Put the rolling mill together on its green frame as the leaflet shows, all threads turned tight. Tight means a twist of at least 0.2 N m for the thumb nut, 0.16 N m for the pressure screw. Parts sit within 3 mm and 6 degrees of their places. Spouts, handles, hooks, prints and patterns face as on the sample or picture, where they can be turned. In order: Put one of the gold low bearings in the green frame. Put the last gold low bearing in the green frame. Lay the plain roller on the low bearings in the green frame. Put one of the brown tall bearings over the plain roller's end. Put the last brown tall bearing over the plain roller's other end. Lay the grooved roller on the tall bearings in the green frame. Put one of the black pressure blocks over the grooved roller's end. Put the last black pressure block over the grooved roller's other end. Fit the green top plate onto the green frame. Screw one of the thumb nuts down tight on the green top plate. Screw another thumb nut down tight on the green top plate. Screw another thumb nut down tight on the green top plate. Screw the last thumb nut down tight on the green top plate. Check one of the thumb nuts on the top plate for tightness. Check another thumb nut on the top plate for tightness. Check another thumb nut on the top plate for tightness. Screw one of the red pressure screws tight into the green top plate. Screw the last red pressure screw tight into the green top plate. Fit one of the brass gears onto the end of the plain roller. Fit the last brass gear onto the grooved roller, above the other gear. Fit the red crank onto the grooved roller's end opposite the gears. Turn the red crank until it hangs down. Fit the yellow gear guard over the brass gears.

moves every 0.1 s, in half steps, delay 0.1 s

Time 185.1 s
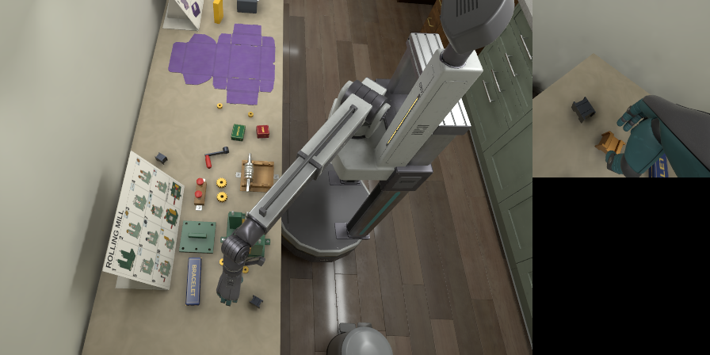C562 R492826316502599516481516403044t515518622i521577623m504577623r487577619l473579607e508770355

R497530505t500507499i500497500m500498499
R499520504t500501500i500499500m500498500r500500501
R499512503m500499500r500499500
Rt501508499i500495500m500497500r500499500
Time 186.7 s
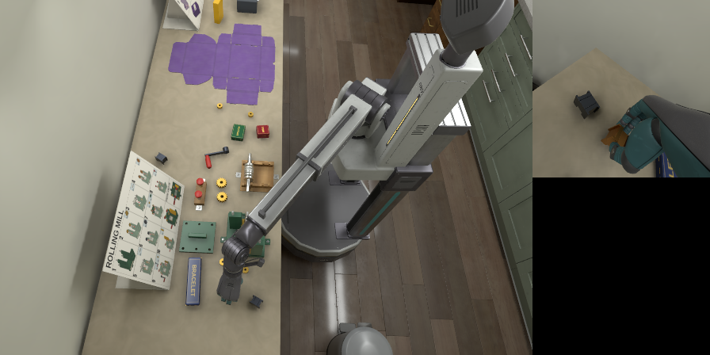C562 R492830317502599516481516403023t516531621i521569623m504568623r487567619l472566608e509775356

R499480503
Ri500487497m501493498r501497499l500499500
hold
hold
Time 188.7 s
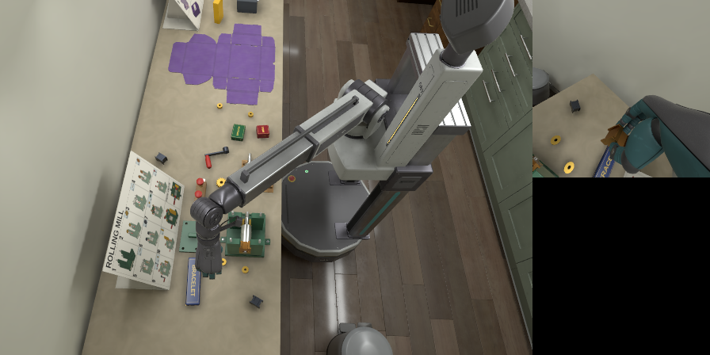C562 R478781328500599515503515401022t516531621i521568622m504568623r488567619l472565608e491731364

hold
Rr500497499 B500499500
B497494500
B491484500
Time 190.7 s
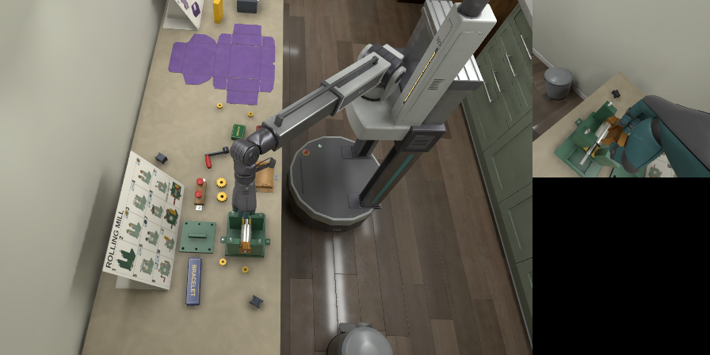C562 R502781377500599516503516401022t516531621i521568622m504568623r488567619l472565608e516731413

hold
Rt501518494m500492497r500498500
hold
hold
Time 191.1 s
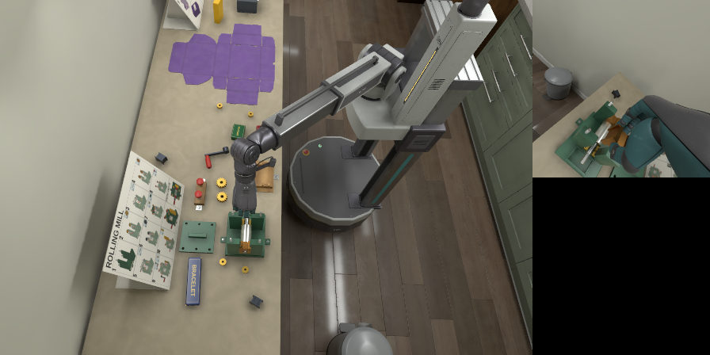C562 R503781377500599515503515401022t516530621i521568622m504568623r488567619l472565608e516731414

R500526500
R499552498
R499542498
hold
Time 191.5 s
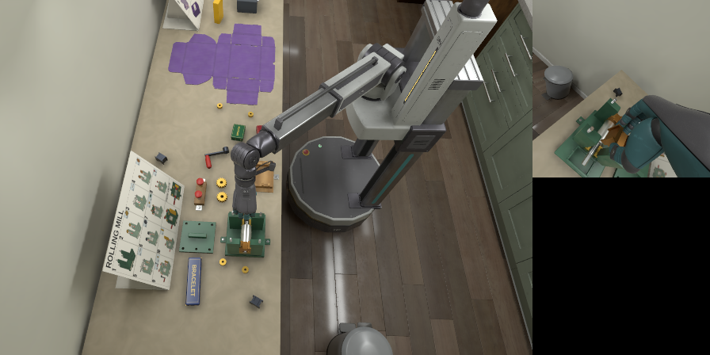C562 R503788377500599516503516401022t516530621i521568622m504567623r488567620l472565608e516736413

hold
hold
hold
R497504505497500503500
R497512509496500506500
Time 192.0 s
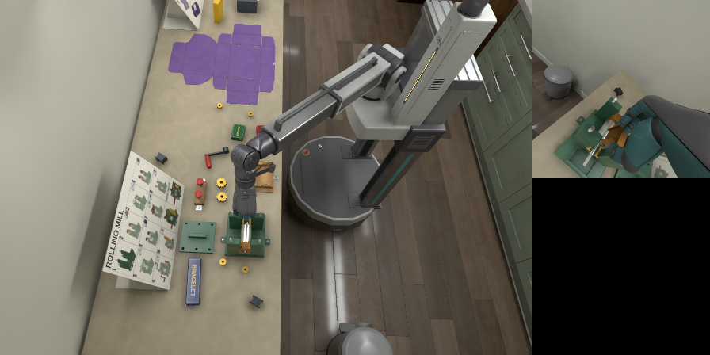C562 R503788376500599515503515401022t516530621i521568622m504567623r488567620l472565608e517738413

R497514511494500508500
R499514509492502509500
R500508506496502506500
R499502503499500503500
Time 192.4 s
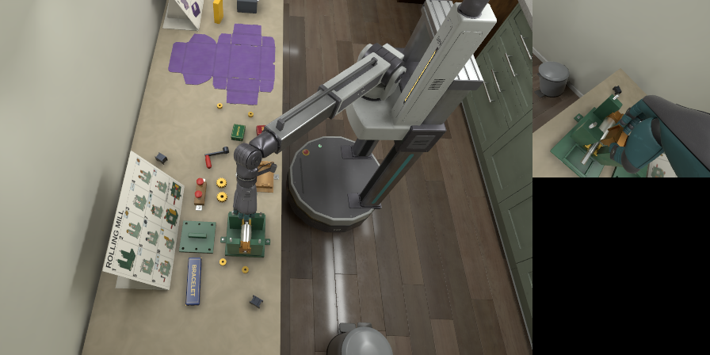C562 R502792378494599511502511401022t516530621i521568622m504567623r488567620l472565608e519741416

R498502501
R499510503
R499516503
R499520503
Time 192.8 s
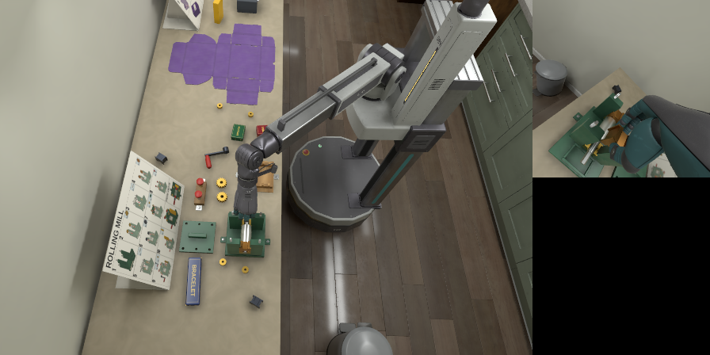C562 R502793378493599511502511401022t516530621i521568622m504567623r488567620l472565608e520743417

R499530503
R499542503
R499552503
R499558503
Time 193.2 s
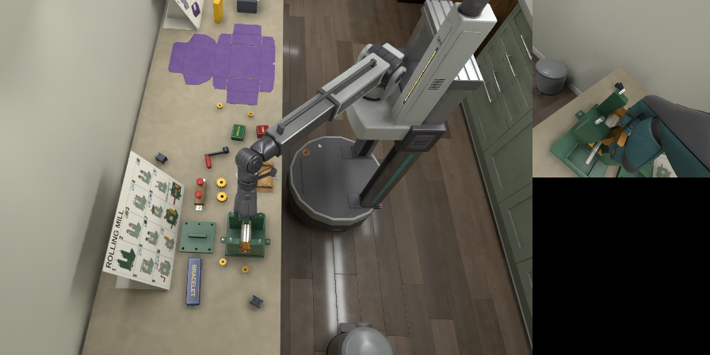C562 R502800378493599511502511401022t516530621i521568622m504567623r488567620l472565608e520749417

R499554503
R499544503
R499528503
R499514503
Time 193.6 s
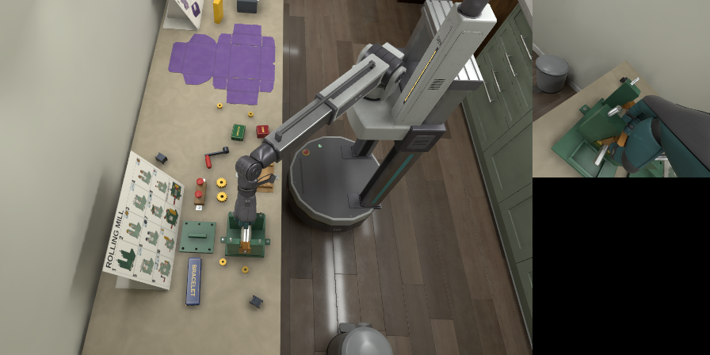C562 R502812378493599511502511401022t516530621i521568622m504567623r488567620l472565608e520759417

R499504503
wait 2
Rt500510497i500494499m500496499
Rt500499500i500499500m500499500r500499500
Ri500501500m500501500r500501500l500501500
R499496503
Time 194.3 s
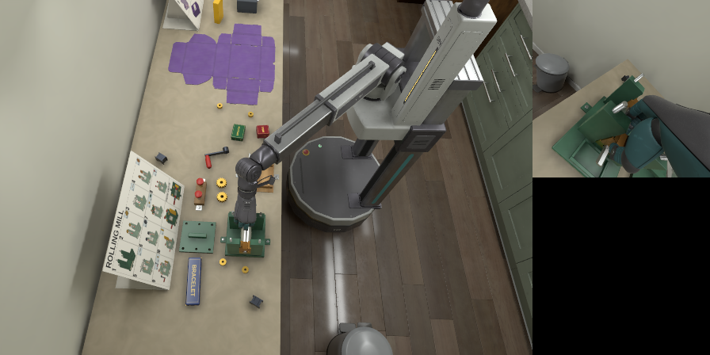C562 R502814378493599511502511401024t516529622i521569623m504568623r488567620l472565608e520761417

R499490503t500500499i500501500m500501500r500502500l500502500
R499482503t500499500i500501500m500501500r500502500l500502500
R499462503t500496500i500503500m500503500r500504500l500504500
R499442503t500497500
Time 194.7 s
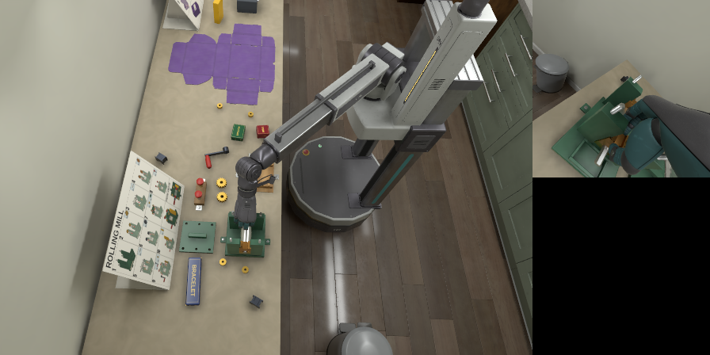C562 R502812378493599511502511401026t516528621i521570623m504569623r487569620l472567608e520759417

R498426501t500496500r500503500l500504500
R499424503t500497500i500501500m500501500r500503500l500505500
R499436503m500501500
R499458503t500498501l500504500
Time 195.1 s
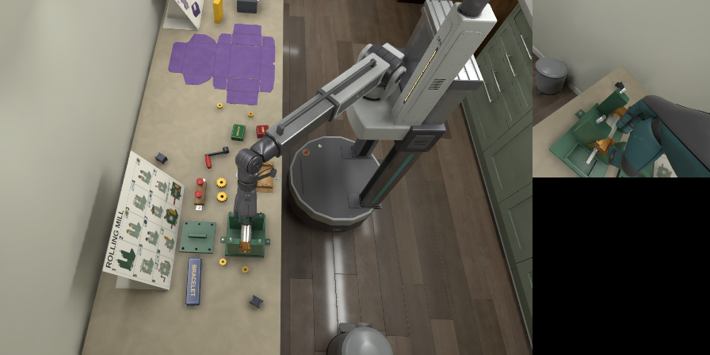C562 R502798378493599511502511401033t516524621i521573623m504572623r487573620l472572608e520747417

R498480501
R498492501
hold
hold
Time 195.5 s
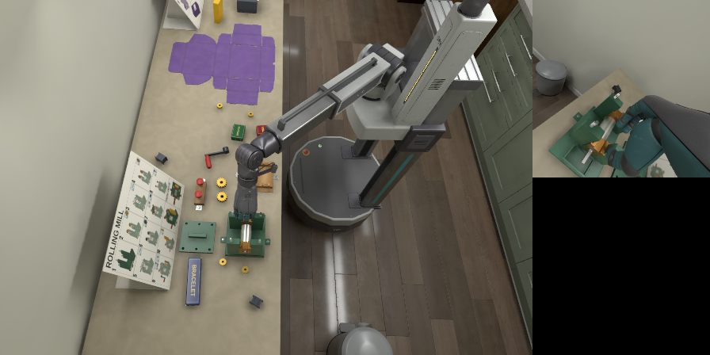C562 R502793378493599511502511401036t515522622i521573623m504573623r487574620l472576608e520742417

hold
Rt500497500i500504500m500502500r500499499
Rt499487502i501514500m501510501r500489496l501495500
Rt499477501i502523498m501521501r501473486l505478496
Rt500473499i502525496m502527500r503463468l508463482
Rt500480498m502522499r504472469l508465467
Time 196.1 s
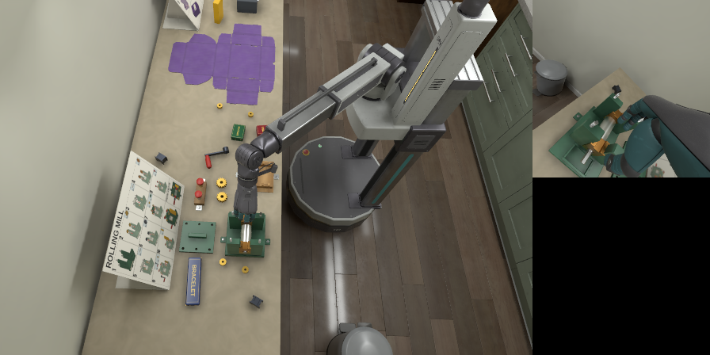C562 R502793378493599511502511401060t515510624i522587623m505583624r487561615l474567607e520742417

Rl505480471
Rr501496492l503495482
Rl501499492
R499498503t500502500i500499501m500499500r500498494l501499496
